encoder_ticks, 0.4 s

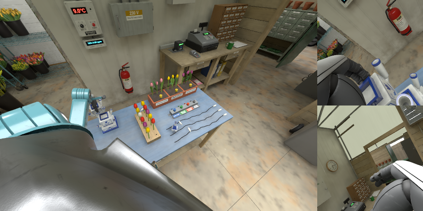R joints 95 50 -38 126 -127 79 -61, 435 -153 854, 57 79 -22, 81 -51 27, 96, tips 15 -12 123, 21 106 124, 4 106 125. L joints -10 21 51 102 5 -78 22, 228 658 232, -6 3 -100, -38 -92 0, 56, tips 15 -10 124, 21 -81 126, 4 -82 125. Torso joints 523. Base. Head 34 49. Camera 83 44 777, 55 37 -75, 56 -83 0
3133,2619,1619,3482,607,2941,1350,96,15,-12,123,21,106,124,4,106,125,1938,2290,2631,3214,2107,1162,2303,56,15,-10,124,21,-81,126,4,-82,125,523,0,0,2048,2438,2601

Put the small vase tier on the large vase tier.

3133,2621,1620,3483,608,2940,1350,96,15,-12,123,21,106,124,4,106,125,1923,2273,2605,3180,2135,1239,2263,42,16,-37,120,20,-63,123,4,-71,123,523,0,0,2048,2438,2601
